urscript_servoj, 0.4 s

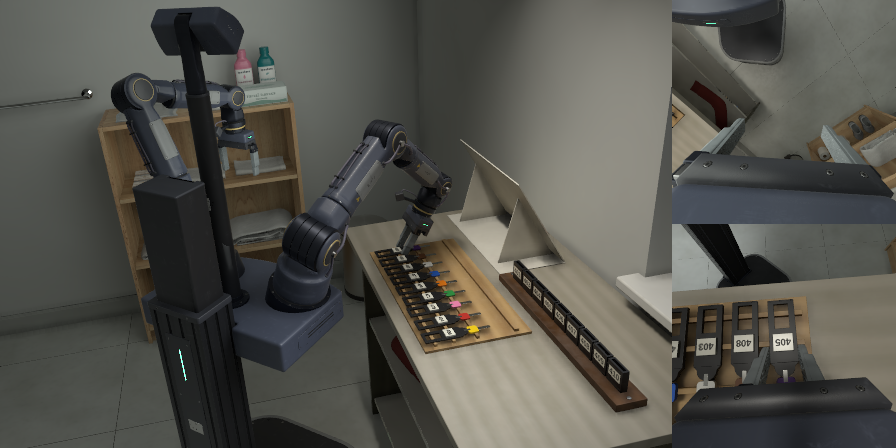R joints -2 59 -22 70 16 75 28, 509 -203 27, -36 35 -87, 70 71 0, 39. L joints -2 0 3 107 -21 75 10, 357 266 272, 0 0 -100, 0 100 0, 110. Torso joints 506. Base. Camera -1050 -1055 955, 74 52 -43, 54 -84 -8
servoj([-0.0404, 1.0346, -0.3784, 1.2164, 0.2840, 1.3122, 0.4935]) # right
rq_move(164) # right
servoj([-0.0266, -0.0077, 0.0437, 1.8751, -0.3603, 1.3164, 0.1694]) # left
rq_move(0) # left
set_torso([0.506])
set_base([0.000, 0.000, 0.0000])

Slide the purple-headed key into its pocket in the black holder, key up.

servoj([-0.0549, 0.9838, -0.3867, 1.2372, 0.2720, 1.3326, 0.4994]) # right
rq_move(187) # right
set_base([0.000, 0.000, 0.0002])
